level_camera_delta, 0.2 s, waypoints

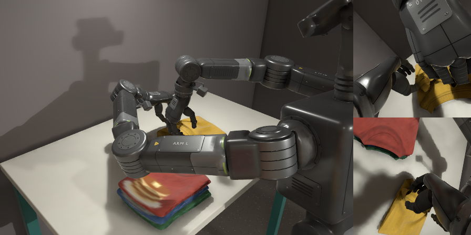R 52 552 918, 43 87 25, -78 50 -37, 36, tips 15 21 124, 21 72 125, 4 72 126, -13 72 122, -28 75 110. L -5 555 1022, 38 90 22, -72 44 -54, 35, tips 15 -22 124, 21 -72 125, 4 -72 125, -12 -72 122, -28 -74 110. Base. Camera 629, 1 48 88, 100 -3 0

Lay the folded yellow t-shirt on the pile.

R503492501497500506501t500500500i500500500m500499500r500500500l500500500 L501492501498500504501t500500500i500500500m500499500r500500500l499500500 B500500500
